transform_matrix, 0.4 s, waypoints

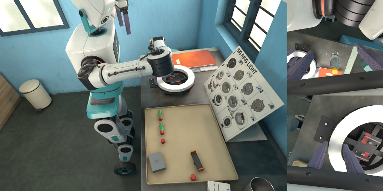R 363 -19 85, 0 0 -100, 95 30 0, 46. L 184 223 342, 0 0 -100, -35 93 0, 128. Base. Camera 294 -822 789, -4 70 -71, 99 -6 -11
right matrix: -0.299 0.954 -0.001 0.363 0.954 0.299 0.000 -0.019 0.001 -0.001 -1.000 0.085; gripper: 0.046
left matrix: -0.935 -0.355 0.001 0.184 -0.355 0.935 0.000 0.223 -0.001 0.000 -1.000 0.342; gripper: 0.128
base: 0.000 0.000 0.000

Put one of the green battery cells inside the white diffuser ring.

right matrix: -0.258 0.966 0.001 0.358 0.966 0.258 0.001 -0.054 0.001 0.001 -1.000 0.110; gripper: 0.039
left matrix: -0.935 -0.355 0.001 0.184 -0.355 0.935 0.001 0.223 -0.001 0.000 -1.000 0.342
